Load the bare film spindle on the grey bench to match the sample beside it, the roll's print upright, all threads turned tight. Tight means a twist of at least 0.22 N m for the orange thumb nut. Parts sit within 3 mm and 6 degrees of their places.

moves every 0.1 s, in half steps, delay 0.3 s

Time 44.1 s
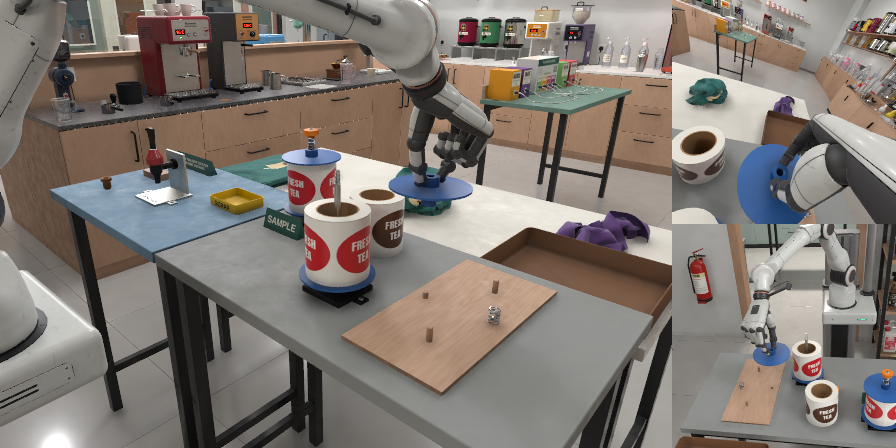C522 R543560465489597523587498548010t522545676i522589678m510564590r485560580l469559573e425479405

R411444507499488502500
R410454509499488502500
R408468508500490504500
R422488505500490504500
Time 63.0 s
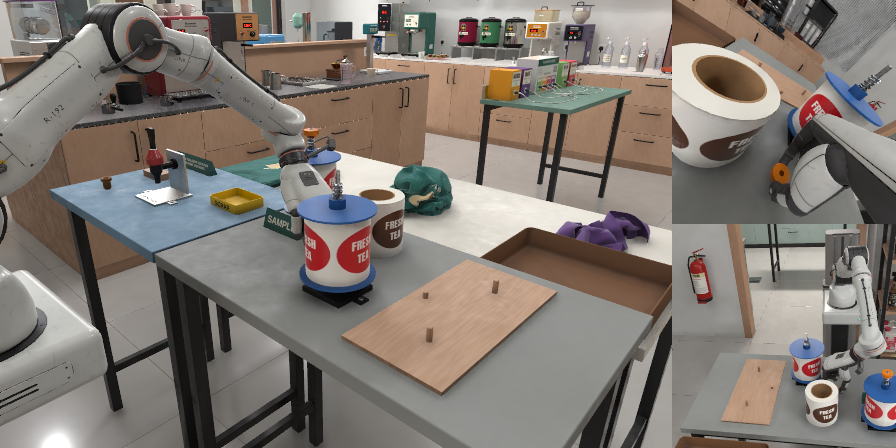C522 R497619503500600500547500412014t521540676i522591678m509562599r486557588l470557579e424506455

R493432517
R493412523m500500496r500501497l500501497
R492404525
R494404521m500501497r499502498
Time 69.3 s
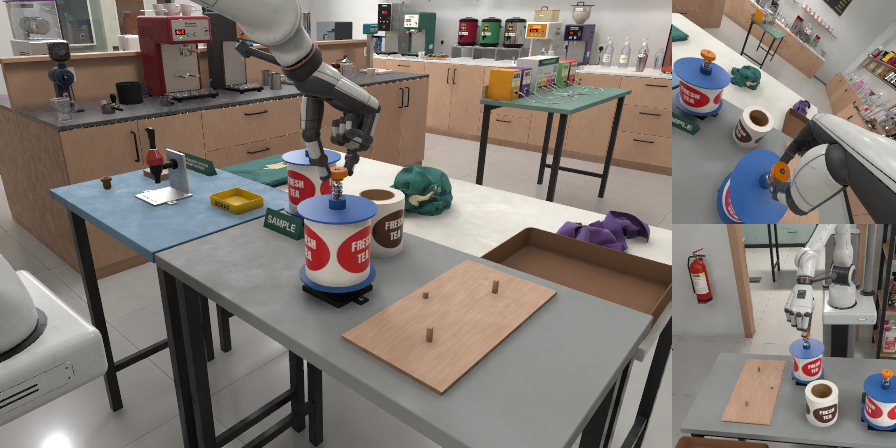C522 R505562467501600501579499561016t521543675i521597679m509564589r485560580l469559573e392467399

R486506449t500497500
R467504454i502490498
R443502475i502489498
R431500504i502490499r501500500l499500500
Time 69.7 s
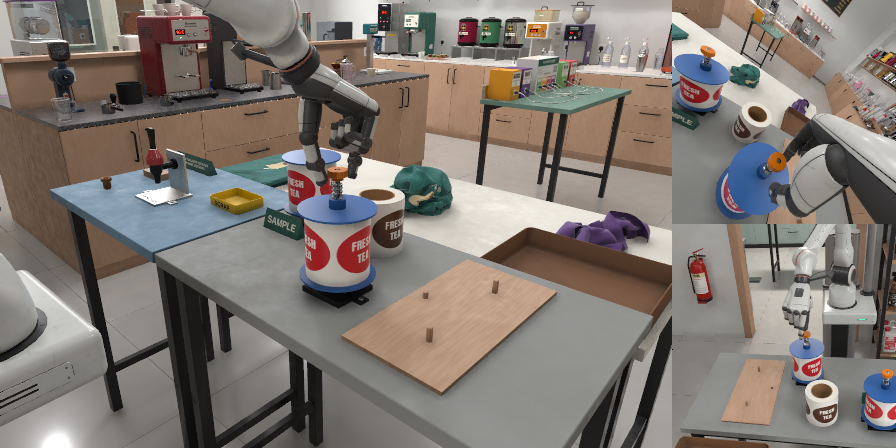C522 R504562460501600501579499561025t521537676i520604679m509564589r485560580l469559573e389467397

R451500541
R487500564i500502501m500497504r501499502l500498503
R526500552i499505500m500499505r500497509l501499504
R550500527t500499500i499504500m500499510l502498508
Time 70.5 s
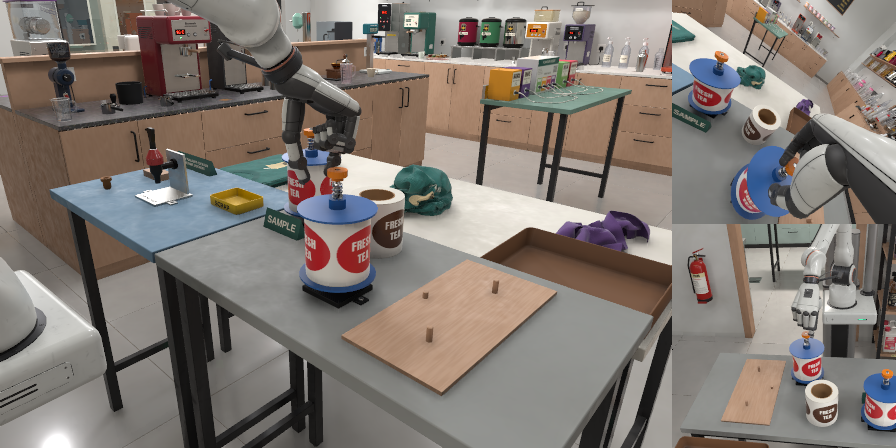C522 R499563469499600500579501561021t521536676i523595677m509562599r486558588l470556580e390467399

R491500449i500492499r500500502l501499501
R469500455i500489499l501499501
R446500474i502487498
R430500502i502486498
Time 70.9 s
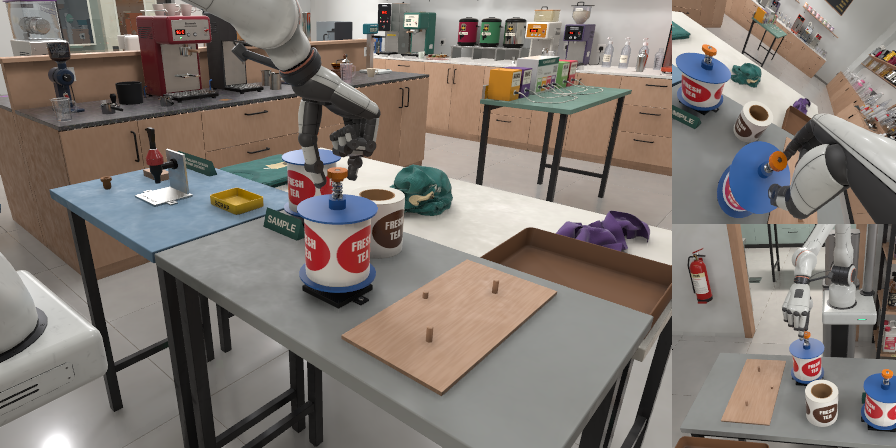C522 R504563460500600501579500561027t521536676i519606679m509562602r486557592l469556582e389467398

R446500543i502490498
R483500564i500498500
R525500551i500503501m499500502r500500501l500500501
R550500525i499505501
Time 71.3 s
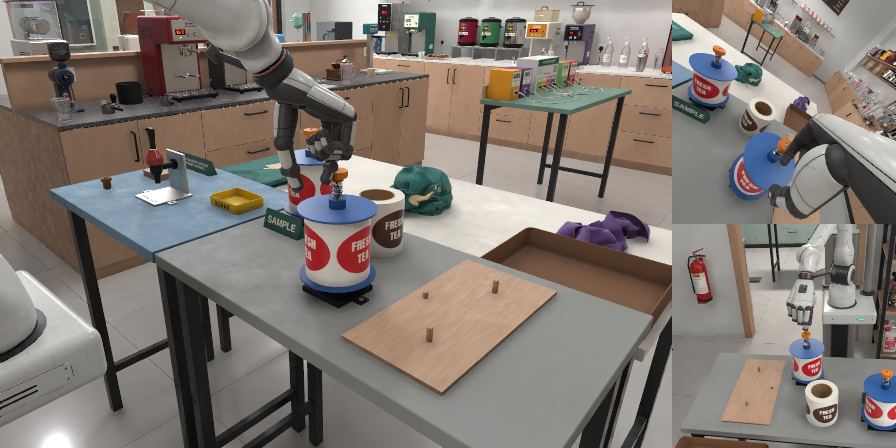C522 R492563461501600501580499560020t521535676i522593677m509562603r486557592l470556583e381467394

R552500500r500500501
R543498479i498506501m500500501
R532500459i497504500
R517500448
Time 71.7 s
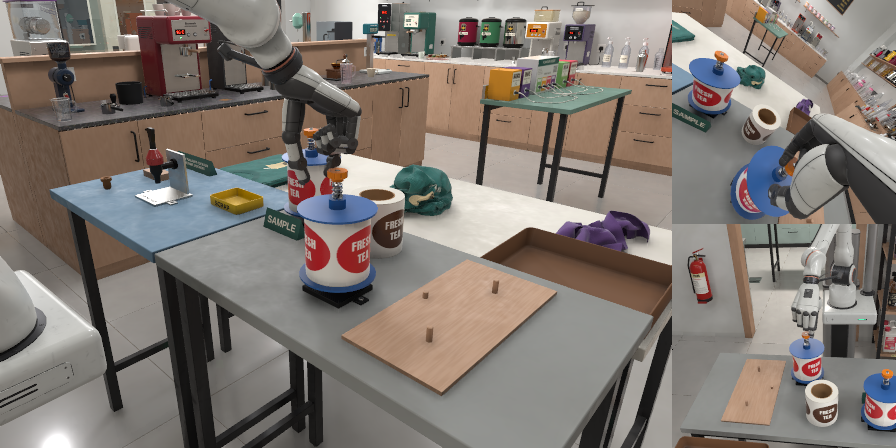C522 R499563469499600500579500561021t521536676i523595678m508562605r486557593l469556584e390467399

R491502447i499492499
R468500450i500490499
R444500473i501488499
R432500503i502488498
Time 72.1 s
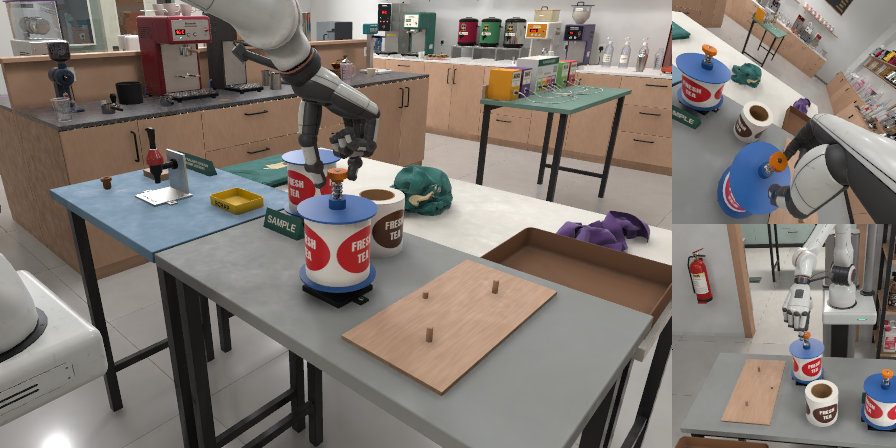C522 R504563460500600501579500561026t521536676i519606679m509562605r486557593l469556584e390467398

R449500542i501491499
R484500565i500498500
R524502553i500502500
R549500524i500504500
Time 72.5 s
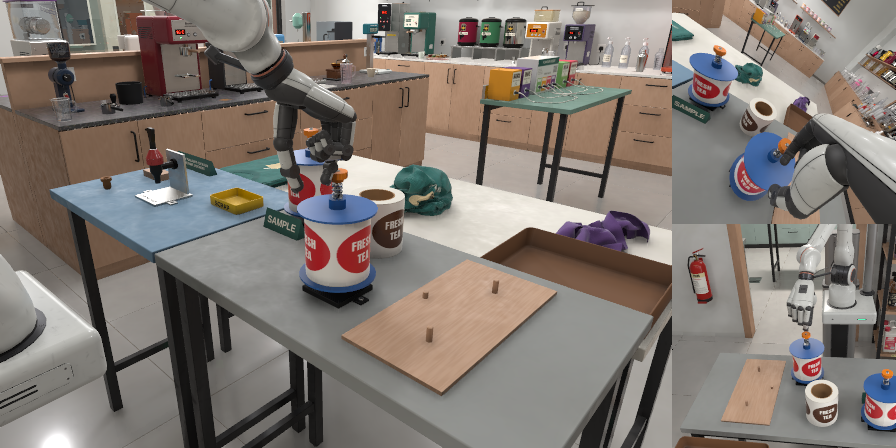C522 R493563461501600501580499560021t521535676i521594677m509562605r486557593l469556584e381467394

R551498497
R543498479i498506501
R532500459i497504501
R517500448i498497500
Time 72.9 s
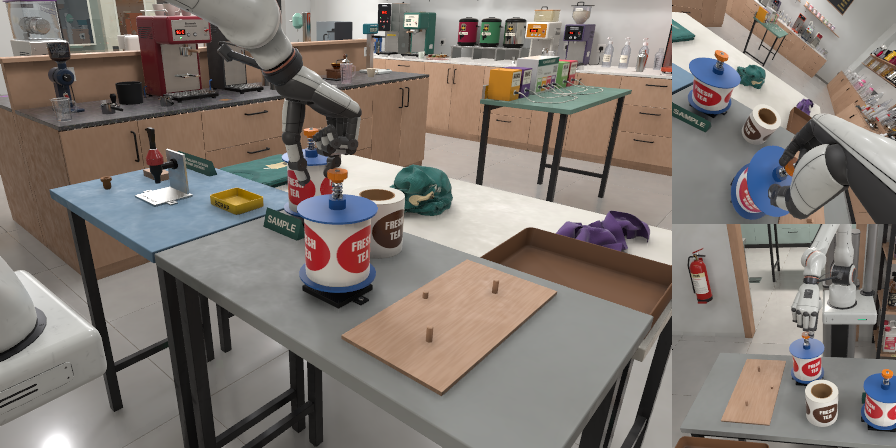C522 R499563469499600500579501561021t521536676i523595677m509562605r486557593l469556584e390467399

R492502445i499493499
R468502452i500490499
R444500473i501488499
R430500502i501488498
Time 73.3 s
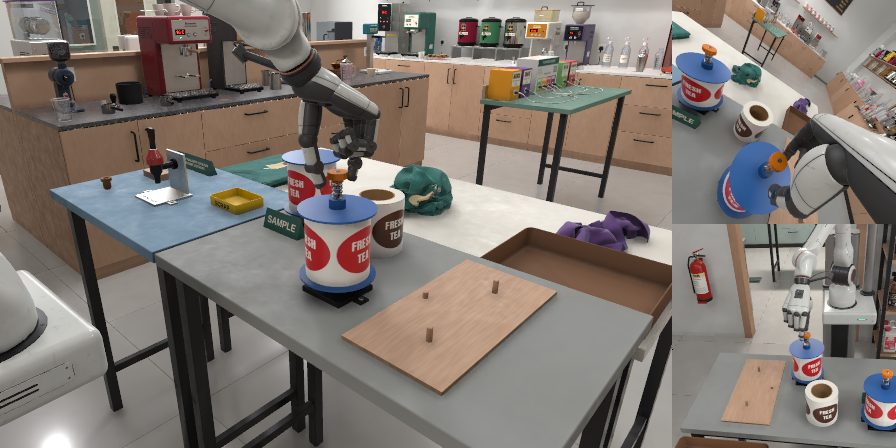C522 R504563460500600501579500561026t521536676i520606679m509562605r486557593l469556584e390467398

R447500539i501493499
R483500562i500499500
R525500551i500502500
R550500525i500503500r500500501
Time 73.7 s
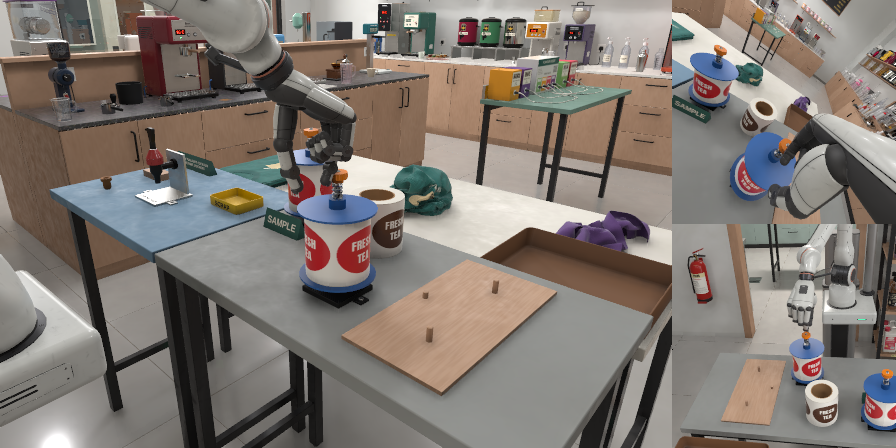C522 R492563461501600501580499560021t521535676i521594677m509562605r486557593l469556584e381467394

R553498498i500503500
R544498481i499506501
R528500475i497503501
hold
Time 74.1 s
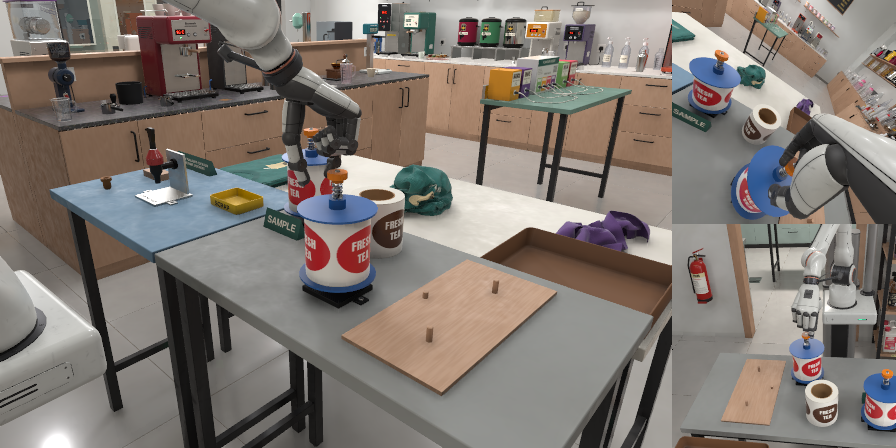C522 R499564469499600500579501561021t521536676i523596678m509562605r486557594l469556584e390467399

Ri498494499
Ri499492499
Ri500491499
Ri501490498
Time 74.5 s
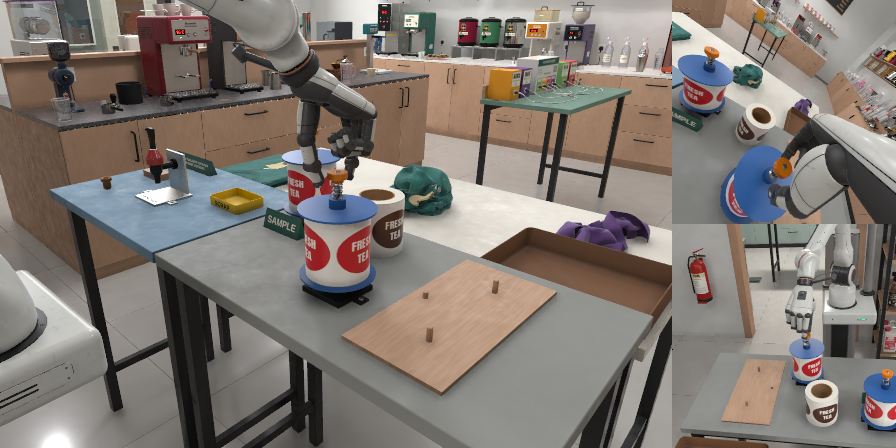C522 R503564466500600500579500561026t521536676i520604679m509562605r486557594l469556584e392467399

R501498487i501489498
R512498475i501488498
R524498473i501487498
R535498495i501488498
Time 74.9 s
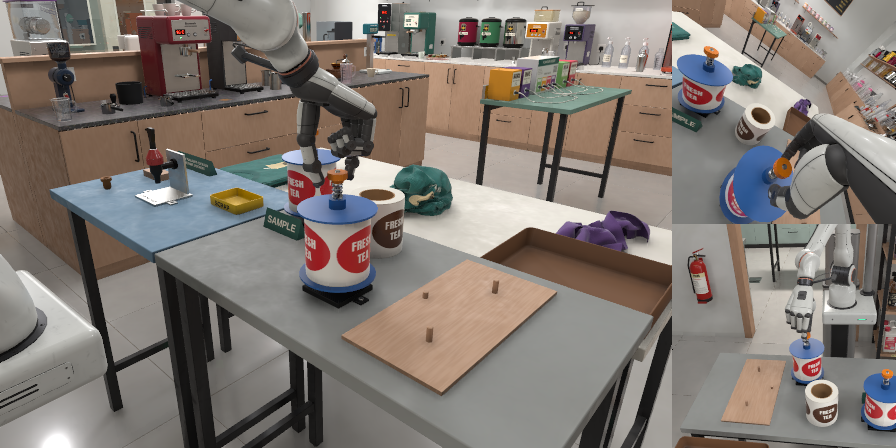C522 R504564466500600500579500561025t521536676i520603679m509562605r486557594l469556584e392467399

R529498525i501492498
R505498545i500502500
R477498547i499506501
R453498531t506505500i500506501
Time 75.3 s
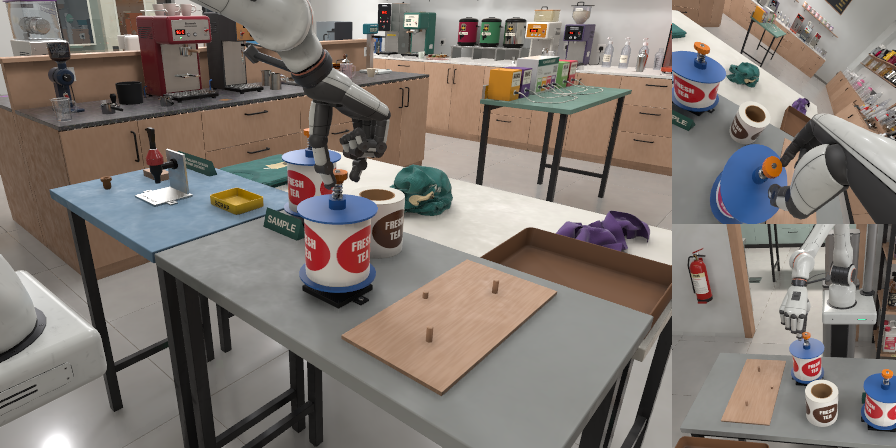C522 R510564466500600500579500561019t521536676i522590677m509562605r486557594l469556584e397468401

R448498505t508511500i500504501m499500500
R465498469t504507500
R491498447t500501500
R524498447
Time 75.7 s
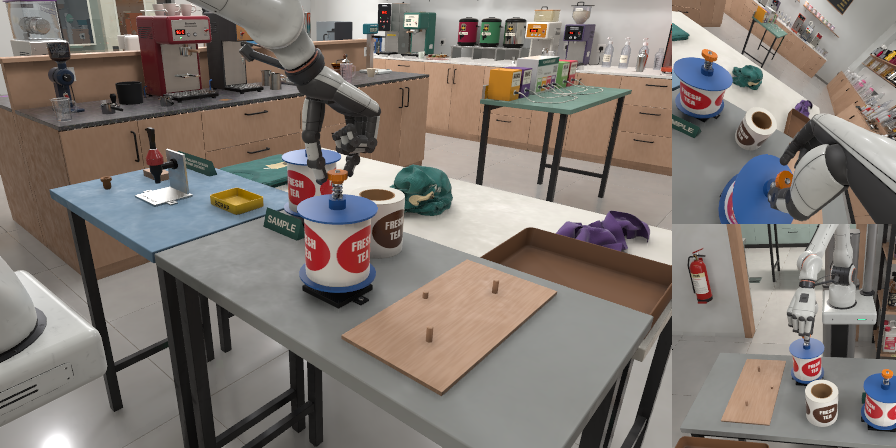C522 R503564472500600500579500561022t522535677i522596678m509562605r486557594l469556584e393468401

R544502462
R546502493i499488498m501500500
R533498526
R505498547i499498500
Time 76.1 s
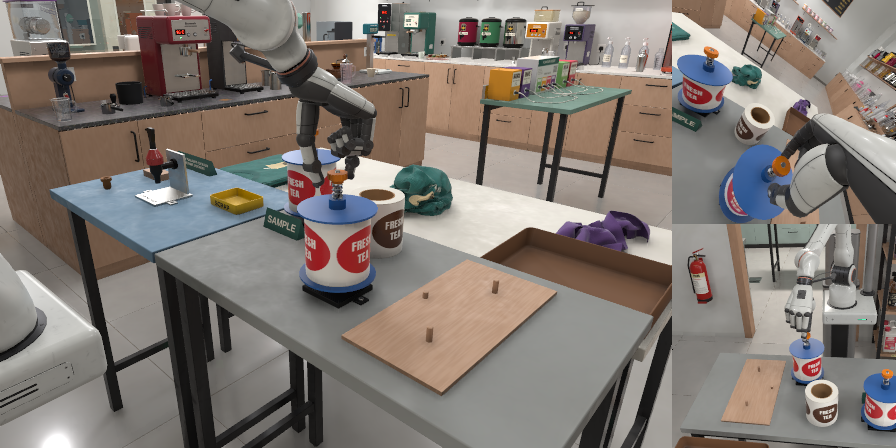C522 R506564464500600501579499561023t522536677i522601679m508562605r486557594l469556584e393468399

R476498549i500501500
R453498531
R450498506t507510499
R464498470t503506499
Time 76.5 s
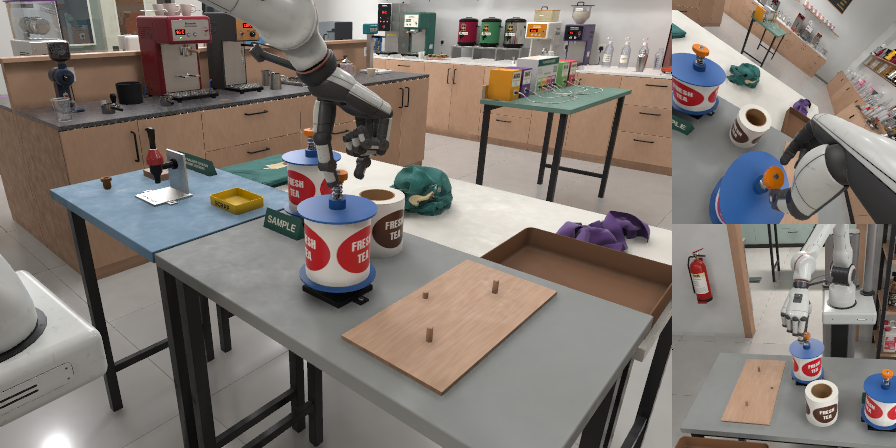C522 R508564471499600500579501561030t516527677i521597678m509562605r486557594l469556584e397468402

R491498449t501501500
R526500448t499499500
R546502461i499492499
R546502493i500488499
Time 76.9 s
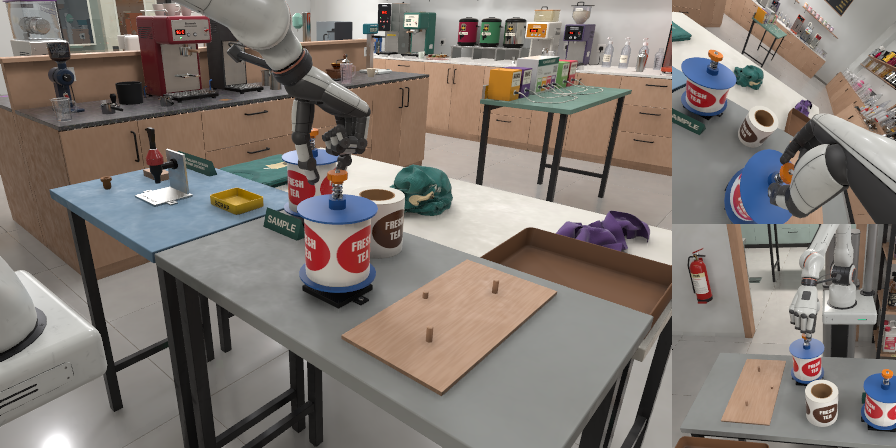C522 R501563468501600501579499561024t522537676i522604679m509562605r486557594l470556584e390467399

R533498526
R504498549i500499500
R476498549i500501500
R452498532
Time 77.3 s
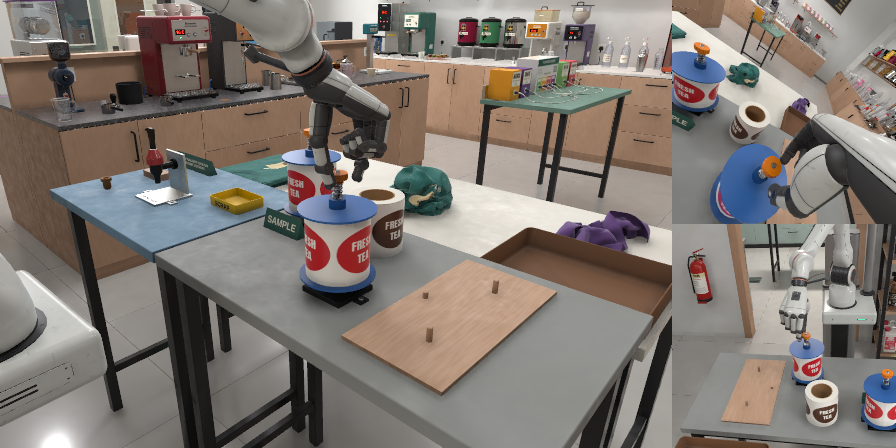C522 R510564466500600500579500561021t521536676i522596678m509562605r486557594l469556584e397468401

R450498506t508510500i500501500
R464498470
R489498457t501501500
R520500478t499499500
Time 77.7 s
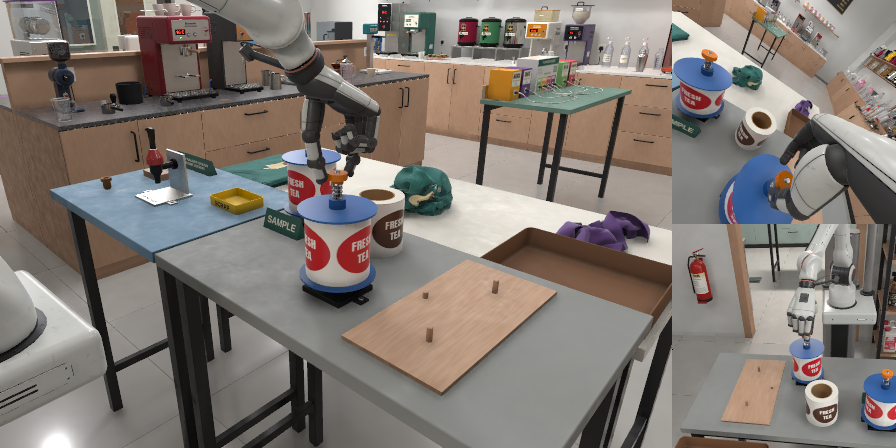C522 R503564472500600500579500561022t521535677i522597678m509562605r486557594l470556584e393468401

R535502495i499494499
R524500499i499494499
hold
Ri500499500
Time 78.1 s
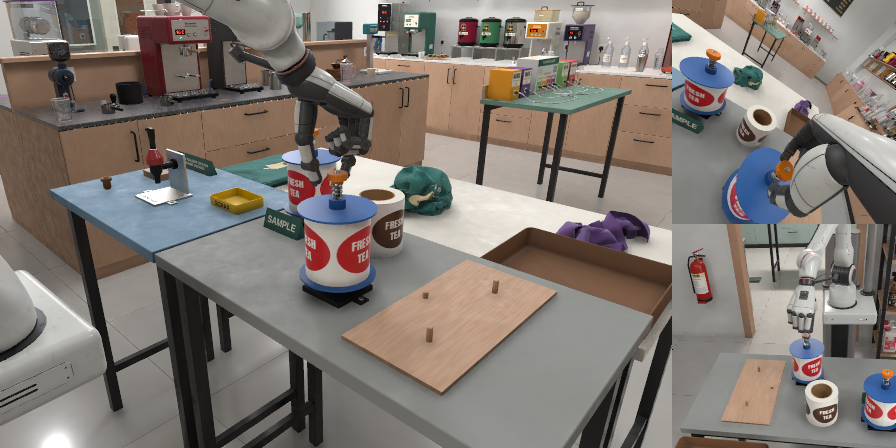C522 R505564468500600500579500561023t522536677i522599678m509562605r486557594l469556584e393468400

hold
Rt500505500i500497500
Ri500491500
Rt500505500i500496500
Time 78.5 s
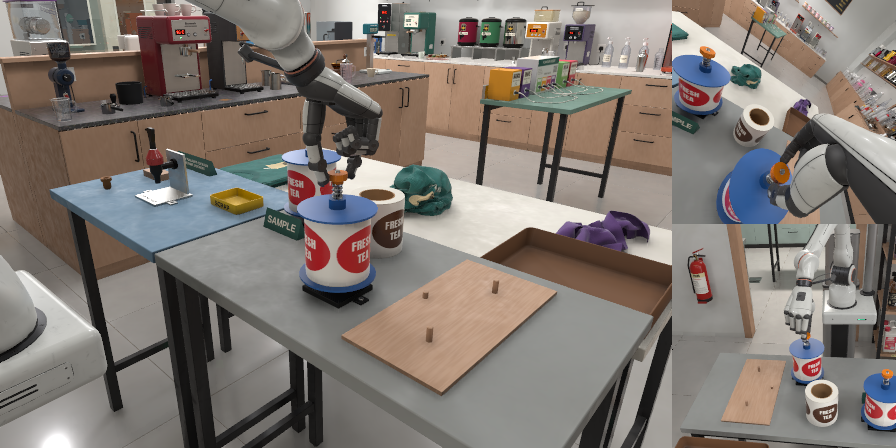C522 R506564468500600500579500561022t522536677i522597678m509562605r486557594l469556584e394468400

Rt500505500i500501500
R499500497t500507498i501493498m500500499r500500499
Rt501515496i502484496m500500496r500500496l501501497
Rt502522493i503476493m500499495l501501496
Rm500500495r500500496
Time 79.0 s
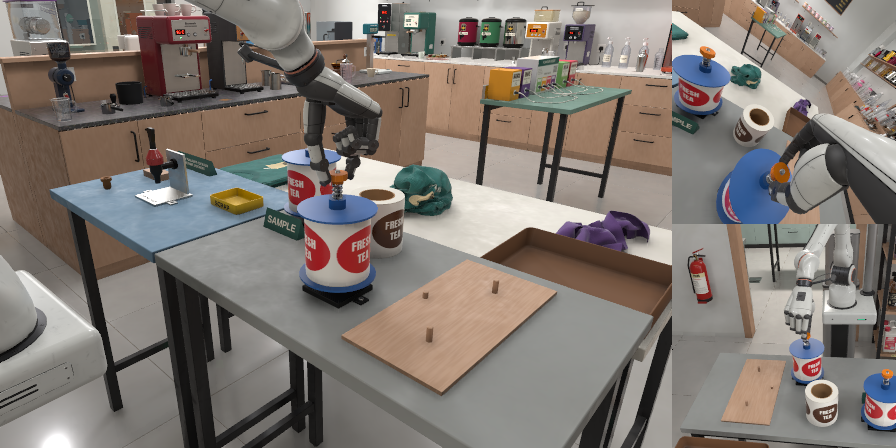C522 R506564468500600500579500561015t522541677i522594678m509562605r486557594l470556584e394468400

R498498499500506500500m500500495r500500496l501501497
R498498499500522500500m500500496r500500496l501501497
R499498497500536500500m500500496r500501496l500501497
R499498497500542500500t503522494m500500496r500501496l500501497
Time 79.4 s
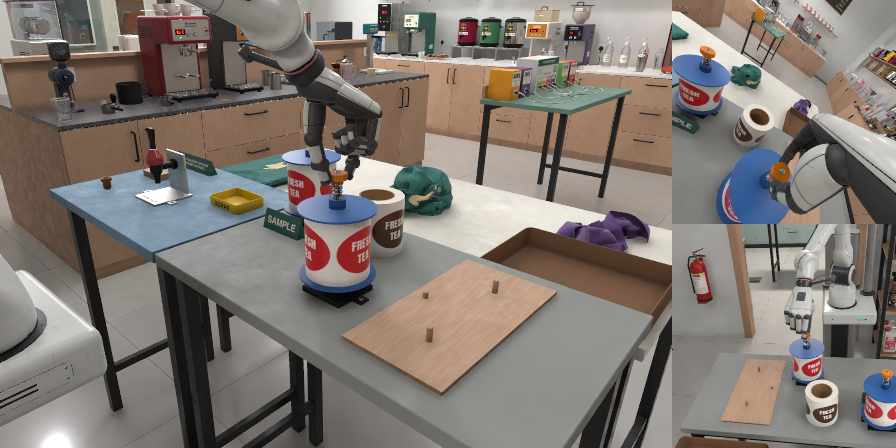C522 R506564468500600500580500559014t522542676i522592678m509562599r486557589l470557580e394468400

R499498497498542499500m500500496r500501496l500501497
R499498497498544499500m500500496r500501496l500501497
R499498497498548499500
R499498497498550499500m500501497r499501497l500501498
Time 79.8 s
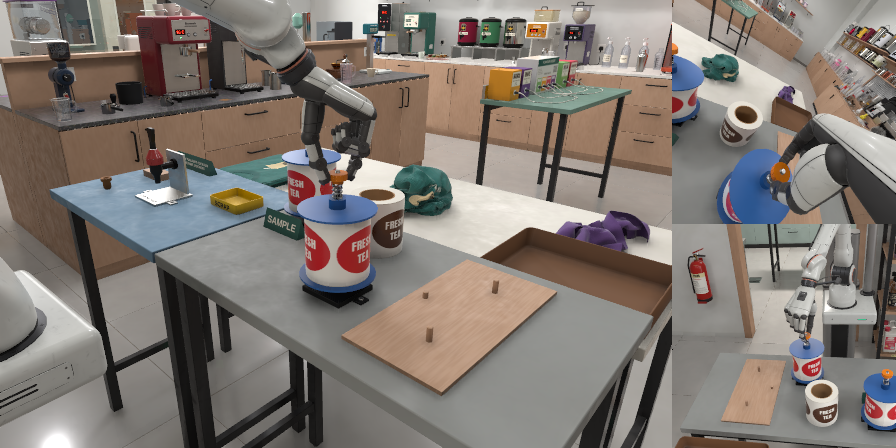C522 R506564468500600501594500534013t520542676i522592678m509562593r486558584l470558575e392468401

R499498497498550499500
R500498496498550499500t507522493m500502499r499502498
R500498496500550500500
R500498496499542502500
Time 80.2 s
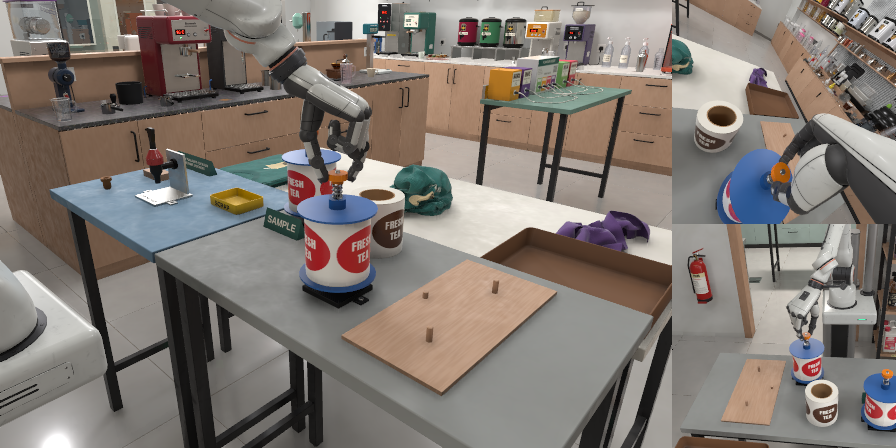C522 R506564468500600501600500498014t518542676i522592678m509563589r486559580l469560573e394468404

R498498499497528501500t509523494r500501500
R499498502497518501500
R500498500500516500500t511523494
R498498499500516500500
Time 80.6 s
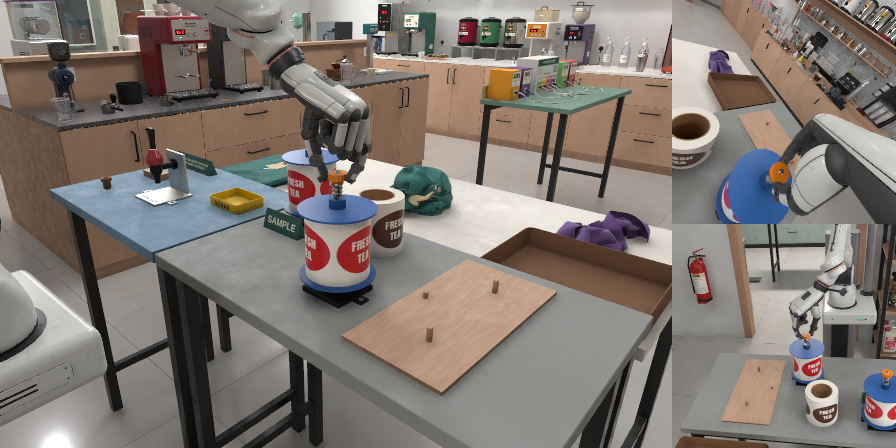C522 R506564468500600501595500469015t517541676i522591678m509564589r486560579l469560572e397469408

R498498499500496500500
Rt513524494i502480494
R498498499500496500500
hold
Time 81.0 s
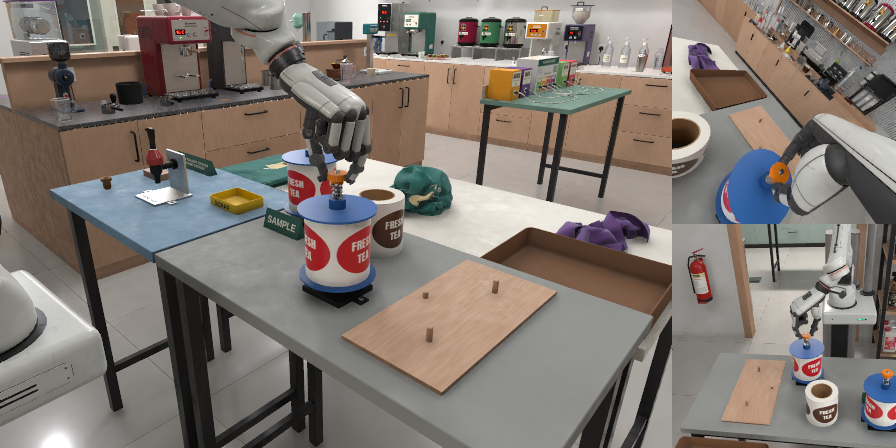C522 R506564468501600500593499464015t516541676i522591678m509564589r486561580l469560573e398470409

hold
Rt508514497i501488497
Rt501502500i500498500
Rt500499500i500501500
Rt500499500i500501500
R499500497t501498500i500501500
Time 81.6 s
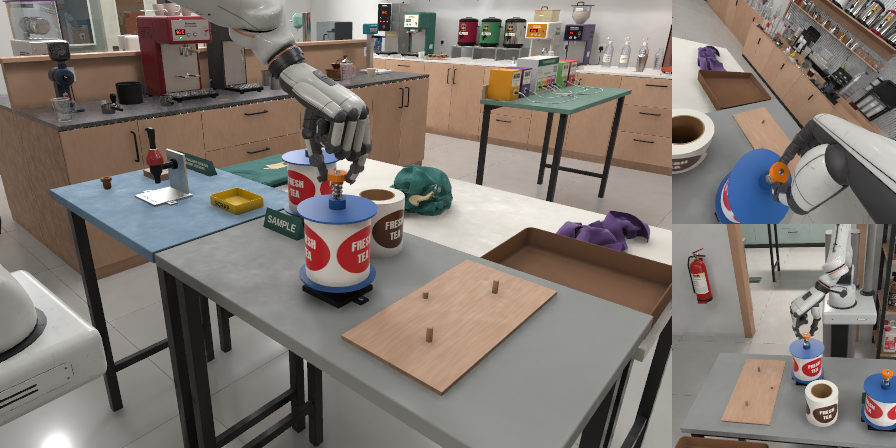C522 R506564468501600500594499466016t517541677i522592678m509564589r486561580l469560573e398469409

Rt501498500i500502500
Rt502494500i500506500m500498504r500499502l501498503
Rt503495500m500499508r500499505l500498504
Rt503497500i500503500m500499508r500498505l501497508
Rt502500500m499500509r500498509l500499505
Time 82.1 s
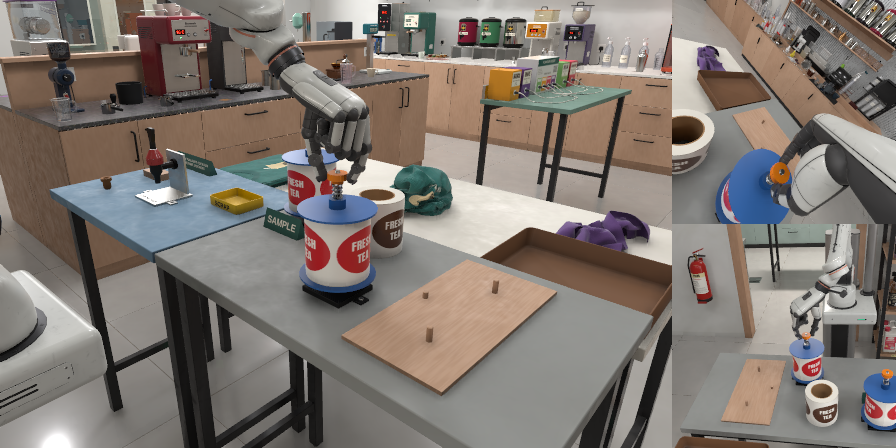C522 R506564468501600500594499465020t517538677i522595678m509564589r486561580l469560573e398469409

Ri499499500m499500503l500500504
R500498500m500500503r500499507l500500502
R502496501500488500500m500500503r500500503l501500502
R500498500500458500500t501500500m500499505r500500502l501500502
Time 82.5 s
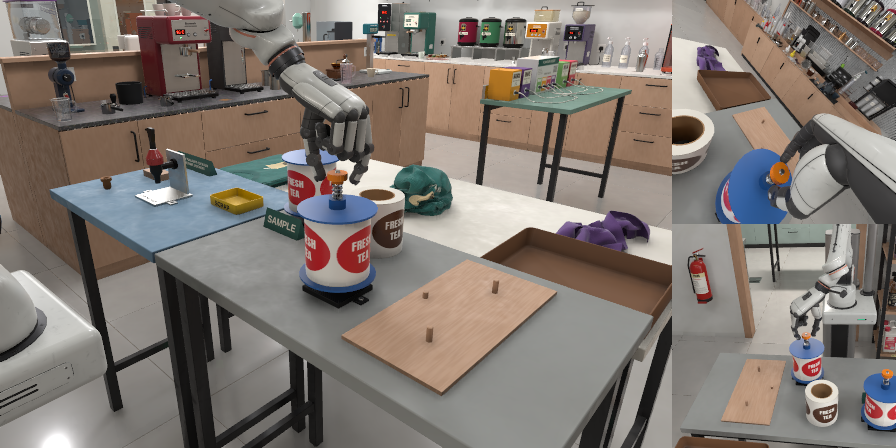C522 R506564468501600500594500465025t520534677i522599678m509562600r486558589l469557580e398469409

R499498497500434500500m500500503l501500502
R497496497503444499500m500500502l500499502
R499496497503472499500
Rl501499501
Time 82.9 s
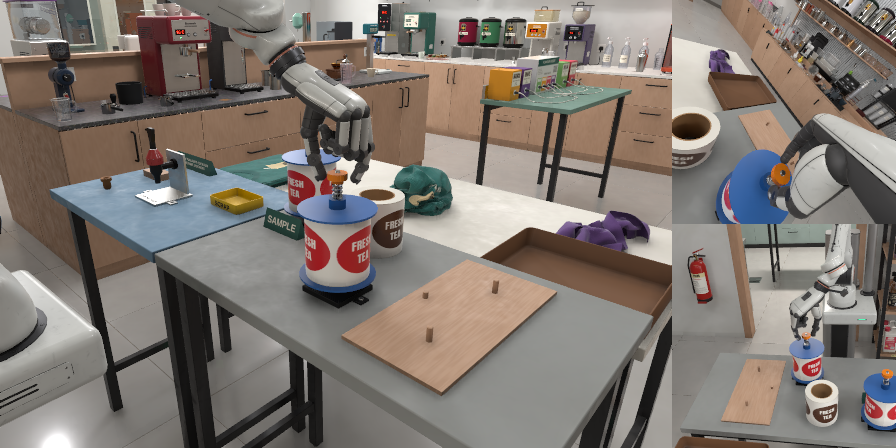C522 R506564468500600499599500485024t521534677i521599678m509561604r486557593l469557583e395468405

hold
hold
Rt500506500i500493500
Rt500512500i501488500
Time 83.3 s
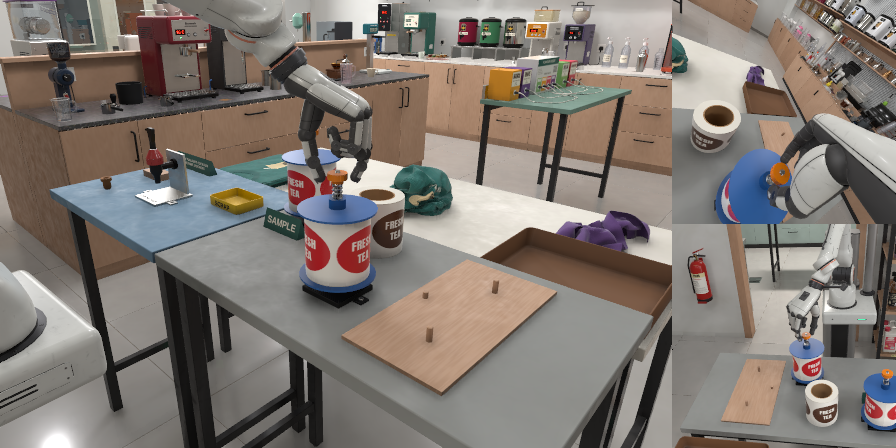C522 R506564468500600500600500505024t521534677i521599678m509561605r486557594l470555585e393468403

Rt500506499i501493499l500500499
Rt501512496i502488496m500500496r500500496l500500497
Rt502520494i503481493l501500496
Rt502522494i503479493m500500495r500500496l501501496
R498496499500508500500m500500495r500500496l501501496
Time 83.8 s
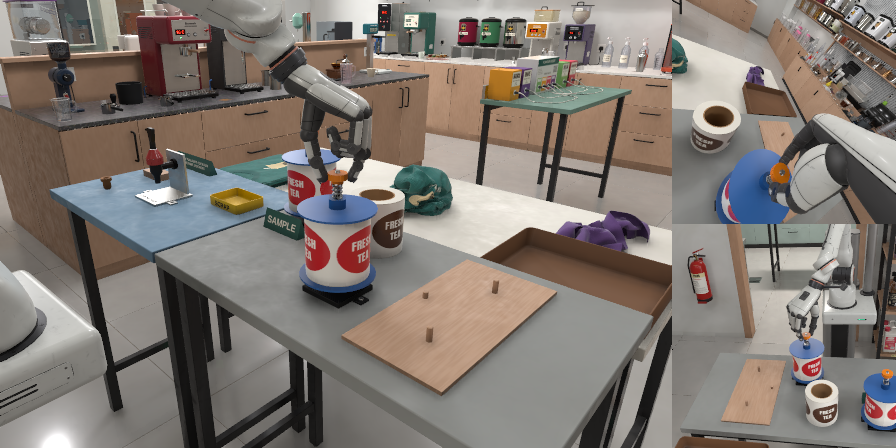C522 R506564468500600500600500505016t521539677i522593679m509562605r486557593l470556584e393468403

R498496499500520500500t502522494r500500496
R498496499500528500500m500500496r500501496l500501497
R499496497500532500500t504522494m500500496r500501496l500501497
R499496497500532500500
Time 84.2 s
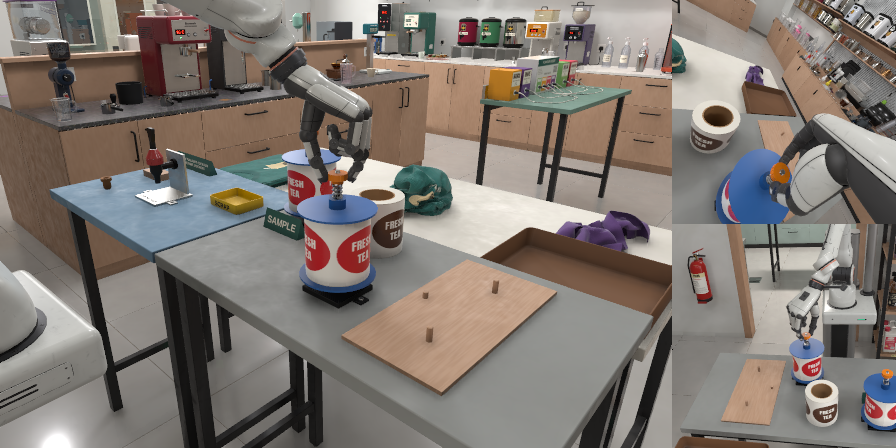C522 R506564468500600500600500500014t520540676i523591678m509562598r486557588l470557579e394468404

R499496497498532499500t507522494m500500496r499501496l500501497
R499496497498532499500t509522494m500500496l500501497
R498496499500532500500
R498496499500532500500t510522494m500502498r500502498l500501499
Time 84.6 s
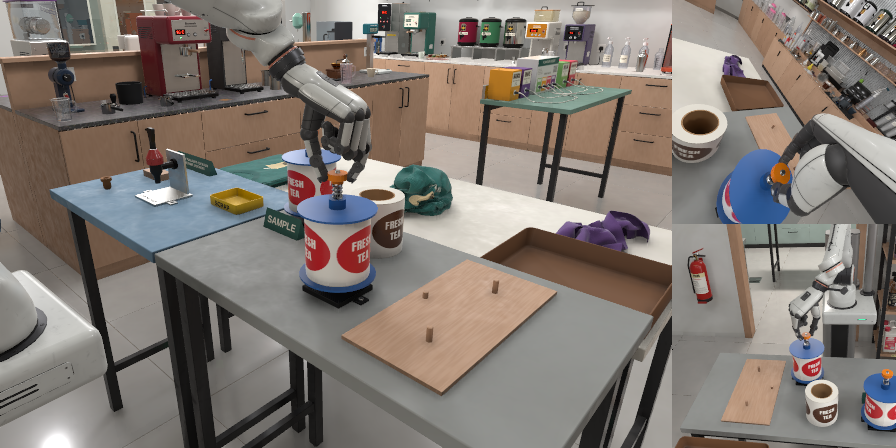C522 R506564468500600501597500477014t517540676i523591678m509562594r486558583l470558575e397469407

R498496499499532502500
R498498499499532502500
R498498499500532500500t511522494i501481494r499502499
R498498499500526500500
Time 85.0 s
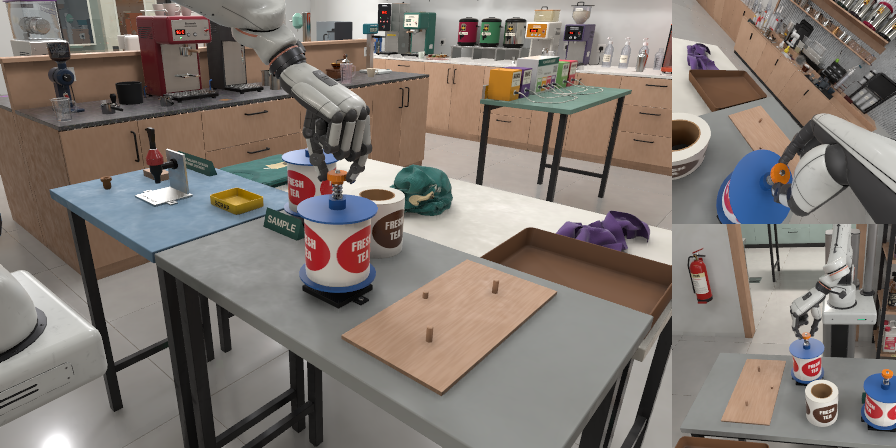C522 R506564468501600501589500454014t517541676i523590677m509563590r486559580l469559573e401471412

R499498497497520501500t514522494m500500499
R497498497497514501500
R498498499503496499500
R499498497503492499500
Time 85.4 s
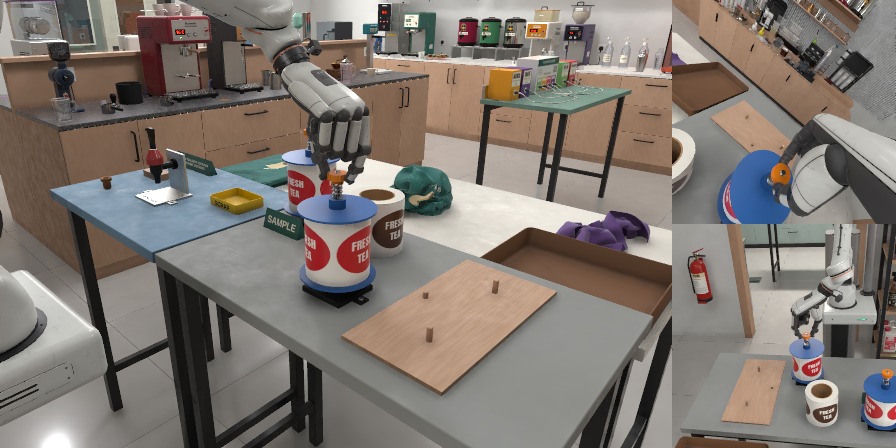C522 R506564468501600501578500437015t516541676i522590677m509564589r485561579l469560572e404473416

hold
Rt513522494i502482495
hold
R498498499500502500500t509515497i501488497
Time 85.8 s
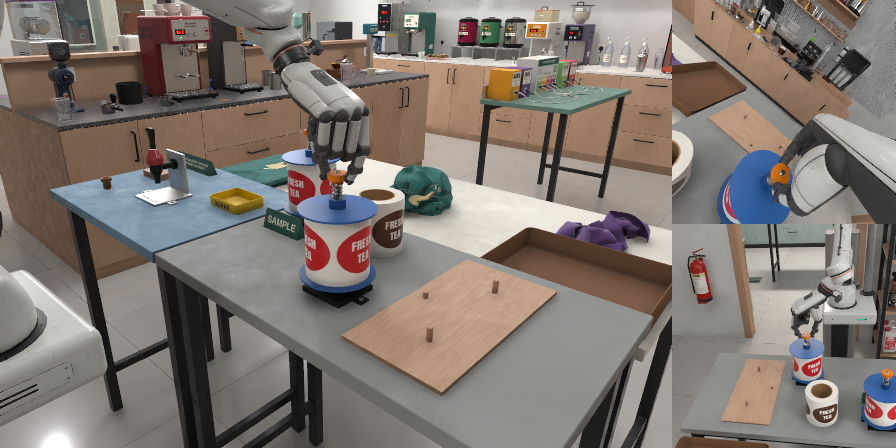C522 R506564468501600501579500438015t517541676i522590677m509564589r485561579l469560572e403472415

R498498499500498500500t502503499i500497499
R498498499500496500500t500499500i500501500
R498498499500496500500t500498500
R499500497500496500500i500501500
R499500497500496500500t500498500i500502500
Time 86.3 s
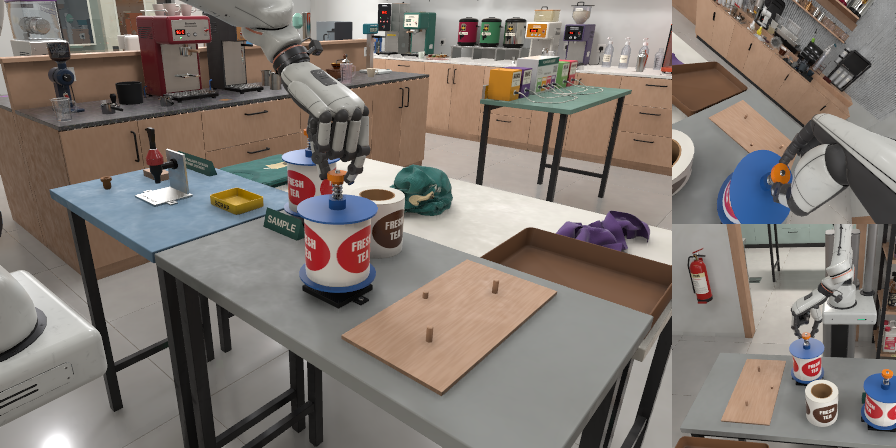C522 R506564468501600501580500440016t517540676i522592678m509564589r485561579l469560572e403472415

R499494497500496500500t502492500i500507500m500499504r500499502l500499502
R499478497t503487500i500514500m500498509r501495505l501497507
R499462497t503485500i500517500m500497511r500499507l501498505
R499450497i499511500m499499510r500499505l502497505
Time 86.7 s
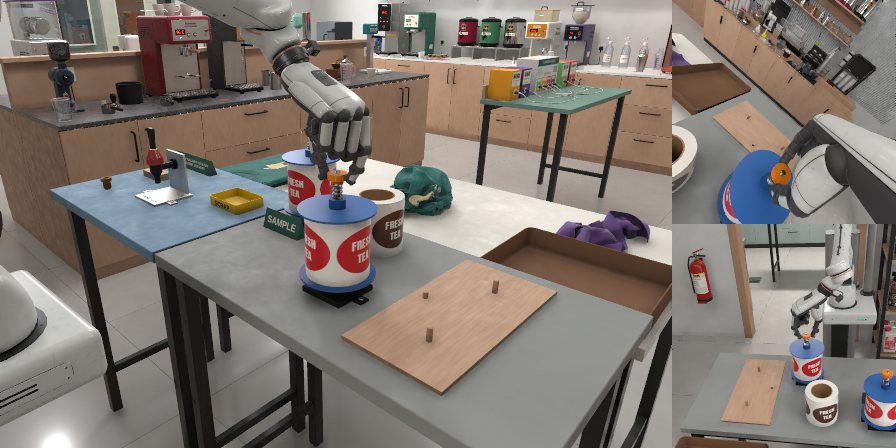C522 R506564468501600501582500443020t517538676i522594678m509564589r485561579l469559572e403472414

R495444496t501495500m499500507r500502506l501498504
R487440490i500501500m500501505r500501505l501498504
R474440483r500500503
R462442476r500499502l501500502
